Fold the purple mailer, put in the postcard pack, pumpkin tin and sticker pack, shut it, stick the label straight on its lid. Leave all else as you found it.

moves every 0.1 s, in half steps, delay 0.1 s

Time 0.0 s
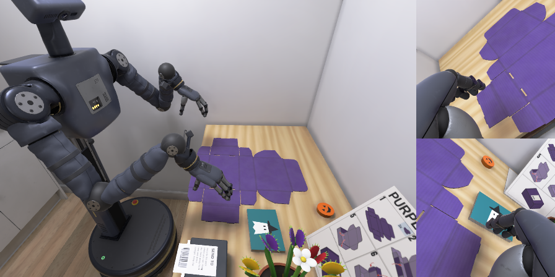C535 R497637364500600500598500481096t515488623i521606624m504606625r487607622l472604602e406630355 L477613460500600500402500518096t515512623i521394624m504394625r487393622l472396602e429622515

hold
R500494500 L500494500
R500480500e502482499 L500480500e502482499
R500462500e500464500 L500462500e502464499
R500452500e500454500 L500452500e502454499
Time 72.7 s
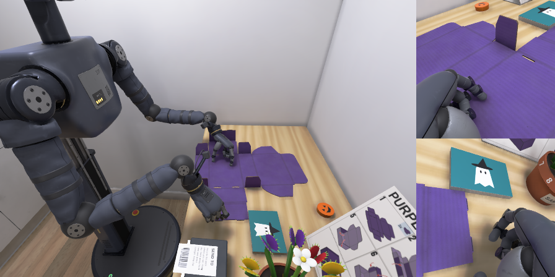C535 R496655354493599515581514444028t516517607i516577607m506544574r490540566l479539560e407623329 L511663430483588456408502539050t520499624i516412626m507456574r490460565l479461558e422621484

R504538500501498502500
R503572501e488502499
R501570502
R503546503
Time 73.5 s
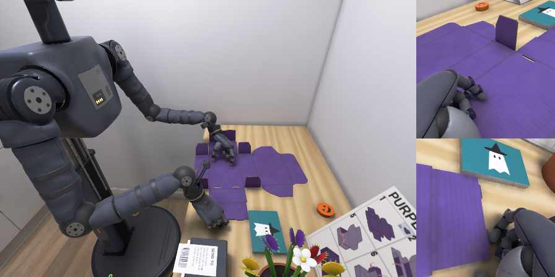C535 R496667356493599515582515444028t516517607i516577607m506544574r490540566l479539560e405624331 L511663430483588456408502539050t520499624i516412626m507456574r490460565l479461558e422621484

R505466506
R506458513
R505454522503500501500i500498500
R504454533504498500500i500497500
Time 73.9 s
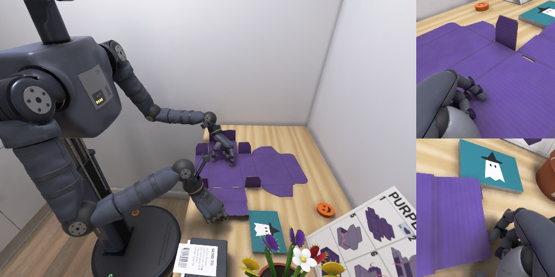C535 R496660358493599515582515444029t516517607i516578608m506544574r490540566l479539560e406624331 L511663429483588456408502539050t519499624i516412626m507456574r490460565l479461558e422621484

R504458544506492499500
R502470549508486499500
R502494549510476498500i501496499
R500514548510466498500
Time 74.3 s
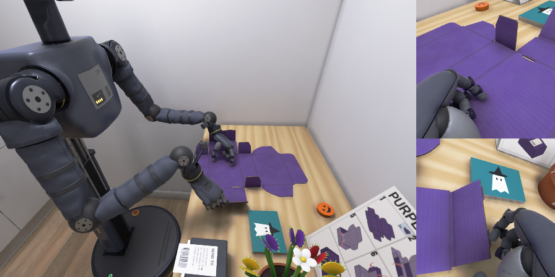C535 R496651365494598519585515450028t517517607i516577607m506544574r490540566l479539560e409624334 L511663429483588456408502539050t519499624i516412626m507456574r490460565l479461558e422621484

R497528543509460496500
R500522535510460493500i500498500
R500520530510460493500e493492466
R502522530508462492500
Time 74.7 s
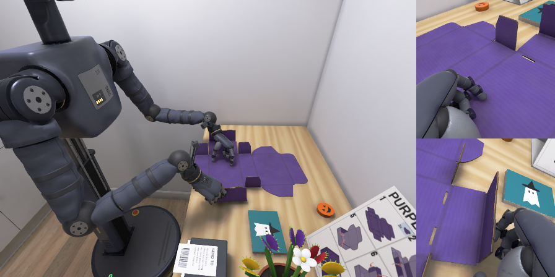C535 R495655374492597523596514476027t517517607i516575607m506544574r490540566l479539560e407623331 L511663429483588456408502539050t519499624i516412626m507456574r490460565l479461558e422621484

R502532534506468493500i500499501
R500532535503480497500
R501502502501502502500i500500501
R503470463501524506500
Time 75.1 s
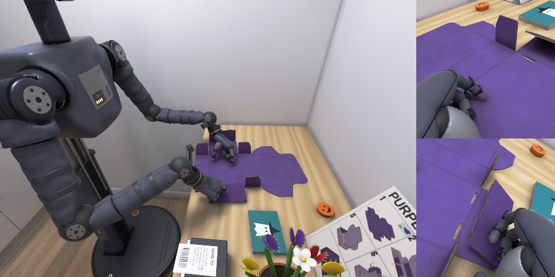C535 R494660380491596525599511495027t517517607i516574608m506544574r490540566l479539560e407622327 L511663429483588456408502539050t519499624i516412626m507456574r490460565l479461558e422621484

R500472441500536509500i500501500
R497492440500538511500
R495510454500538511500i500501500
R496520471498538510500i500501500
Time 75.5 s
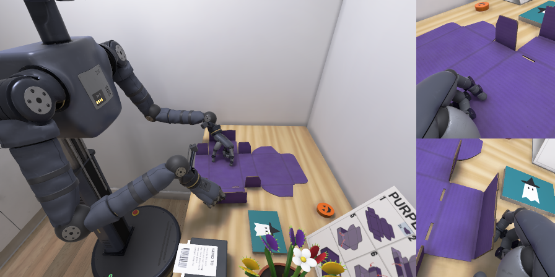C535 R493655369491596528594517471027t517517607i516575608m506544574r490540566l479539560e405623327 L511663430483588456408502539050t519499624i516412626m507456574r490460565l479461558e422621484

R498524486498538510500
R498528496500534509500
R500536509501522506500
R503542516
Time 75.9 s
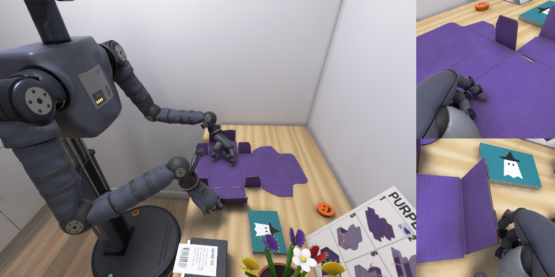C535 R492660367493595529583522448028t517517607i516576608m506544574r490540566l479539560e403625333 L511663430483588456408502539050t520499624i516412626m507456574r490460565l479461558e422621484

R503538516
R503528512
R503516507
R502510504
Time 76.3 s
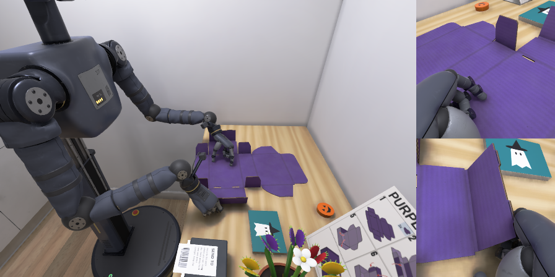C535 R492666370493595529582522447028t517517607i516576608m506544574r490540566l479539560e402626337 L511663430483588456408502539050t519499624i516412626m507456574r490460565l479461558e422621484

R501510502499498503500
R503510501
R503508503
R504506509e508498494
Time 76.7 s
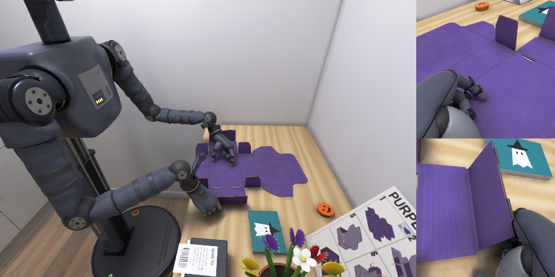C535 R492667370493595529582522447028t517517607i516576607m506544574r490540566l479539560e402626337 L511663430483588456408502539050t519499624i516412626m507456574r490460565l479461558e422621484

R504506518e512498492
R503506521e509498500
R503504521501498502500e505500506
R502494514504492500500
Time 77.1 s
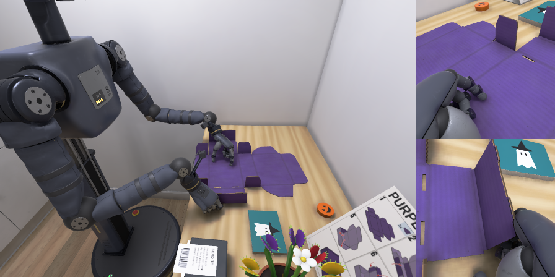C535 R492667373493595529582522447028t517517607i516576607m506544574r490540566l479539560e403625336 L511663430483588456408502539050t519499624i516412626m507456574r490460565l479461558e422621484

R500484504505484498500i500501501
R501476502508478494500
R502472504510474493500i500499500
R501468508512470492500i500498499
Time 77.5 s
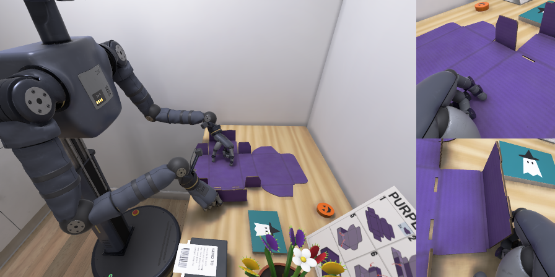C535 R491663374492594532588522457029t517517607i516578608m506544574r490540566l479539560e402625334 L511663429483588456408502539051t519499624i516412626m507456574r490460565l479461558e422621484

R501468513513466490500
R502470519512464488500i501497499
R501476528510464487500i501497500
R501484537508464488500i500496500
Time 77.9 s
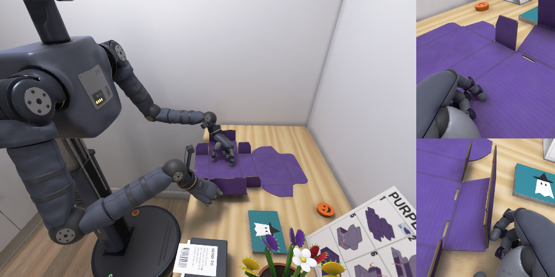C535 R491656376492592537597517480029t517517607i516578607m506544574r490540566l479539560e402623326 L511663429483588456408502539051t519499624i516412626m507456574r490460565l479461558e422621484

R499494538504466489500i500497501
R498504510500490500500
R501504473498516510500i500499502
R502500455496530515500
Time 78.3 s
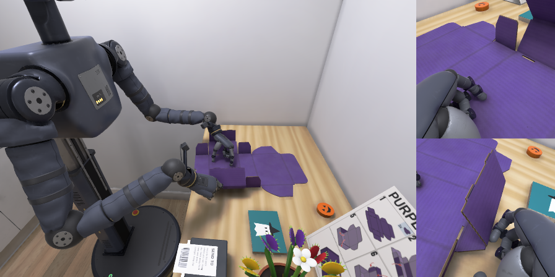C535 R491654379492592538599512492027t517517607i516575607m506544574r490540566l479539560e403621322 L511663429483588456408502539051t519500624i516412626m507456574r490460565l479461558e422621484

R504488450492530512500i500500501
R501476462489518505500
R497466477483502497500i500502500
R492458492480486489500
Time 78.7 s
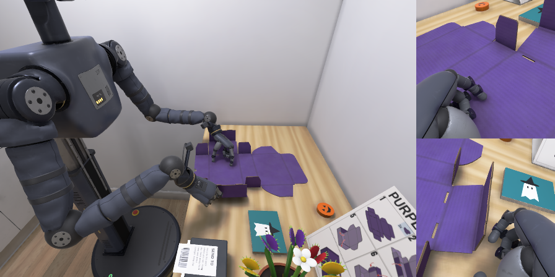C535 R490650370493594533595516475027t517517607i516575608m506544574r490540566l479539560e402621322 L511663430483588456408502539050t520499624i517412626m507456574r490460565l479461558e422621484

R490452502481476487500i500501499
R496454511483470486500
R504460514486468484500
R517468519492466486500
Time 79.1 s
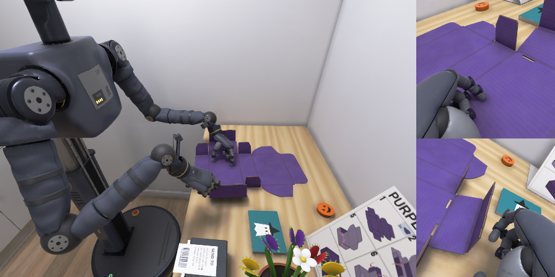C535 R489640370498598519600503491028t517517607i516576607m506544574r490540566l479539560e404619318 L511663430483588456408502539050t520499624i516412626m507456574r490460565l479461558e422621484

R527476521495464489500
R535480524497464488500
R537482523499464487500
R535482524500464489500
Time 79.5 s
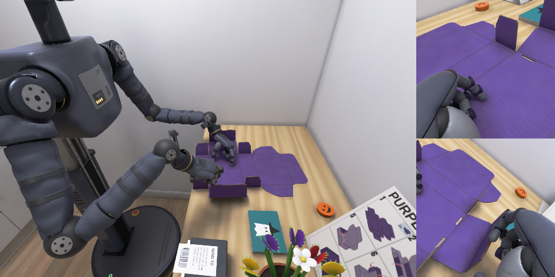C535 R494634375504599515598494517028t517517607i516576607m506544574r490540566l479539560e410616314 L511663430483588456408502539051t520499624i516412626m507456574r490460565l479461558e422621484

R536482526498462490500
R536482526497462488500
R534484522500466489500
R523490512499480494500
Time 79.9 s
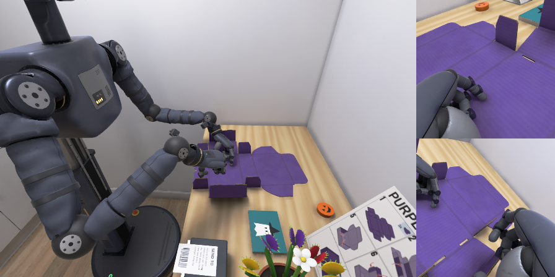C535 R500630380508599515589486543028t517517607i516576607m506544574r490540566l479539560e418612312 L511663430483588456408502539051t520499624i516412626m507456574r490460565l479461558e422621484

R511498504
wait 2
Rt500500501i500501502
Rt501496508i499507510
Rt502486515i498518516
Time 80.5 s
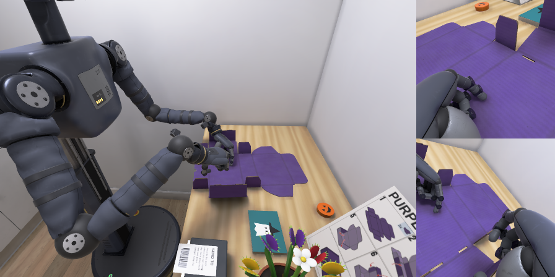C535 R502629381509598515586485548028t517517607i516577608m506544574r490540566l479539560e421611311 L511663430483588456408502539051t520499624i516412626m507456574r490460565l479461558e422621484

Rt498477514i499523513
Rt498477508
Ri501507501
Ri501505499
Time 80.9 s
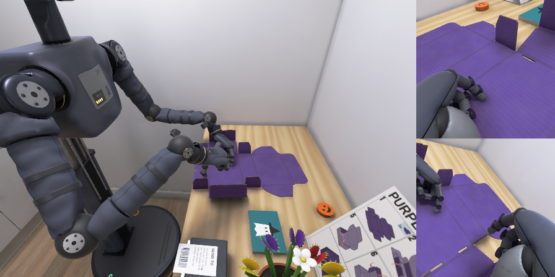C535 R502629381509598515586485548063t516495624i515601624m506544574r490540566l479539560e421611311 L511663430483588456408502539051t520499624i516412626m507456574r490460565l479461558e422621484

Rt499498499
hold
hold
Rt500499500
